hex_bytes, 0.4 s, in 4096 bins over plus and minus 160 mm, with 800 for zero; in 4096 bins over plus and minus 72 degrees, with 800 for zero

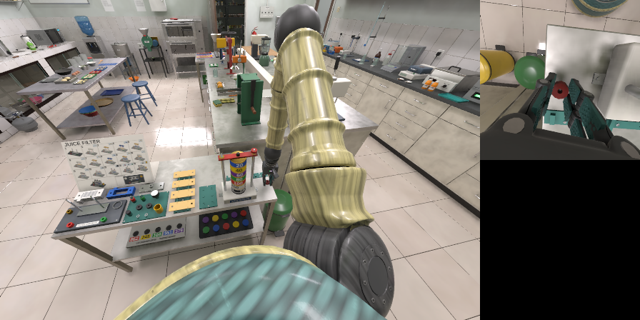R 165 761 605, 0 100 -1, -100 0 0, 25. Base. Head -41 44. Camera 802, 0 70 72, 100 0 0

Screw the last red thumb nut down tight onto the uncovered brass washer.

7F18264237FC7FF79BFDA800800800800800
